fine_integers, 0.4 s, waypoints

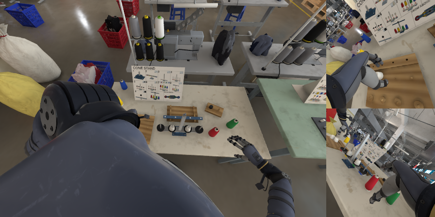R 492 -154 167, 12 59 -80, 20 77 60, 96, tips 15 -12 123, 21 106 124, 4 106 125, -13 107 122, -28 104 102. L 215 431 129, 0 0 -100, -53 -85 0, 51, tips 15 -14 124, 24 -80 126, 6 -79 125, -10 -40 66, -21 -40 60. Base. Head 44 60. Camera 98 46 890, 36 35 -87, 70 -72 0
49243,-15394,16704,3577,29143,9763,9600,1497,-1204,12306,2111,10566,12423,396,10635,12532,-1254,10671,12162,-2814,10438,10222,21485,43124,12870,30159,-8739,12,5063,1521,-1394,12444,2411,-7979,12584,606,-7933,12543,-992,-4033,6580,-2148,-3952,5953,0,0,0,7688,10484

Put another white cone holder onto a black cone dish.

49258,-15361,16715,3577,29145,9761,9600,1492,-1200,12307,2112,10562,12425,393,10631,12533,-1256,10666,12164,-2815,10434,10224,16965,50557,7836,30932,-5449,-14,5121,1526,-1402,12445,2405,-8035,12580,603,-7939,12539,-996,-4028,6575,-2085,-3962,5884,10,7,0,7667,10474
